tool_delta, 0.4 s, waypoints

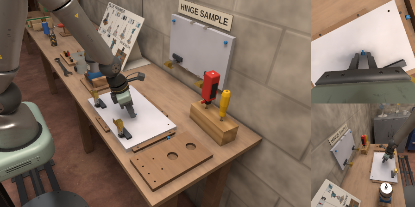R -87 587 754, 28 96 8, 25 1 -97, 25. Camera 624, 1 58 81, 100 -1 0

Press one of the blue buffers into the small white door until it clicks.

R497500506
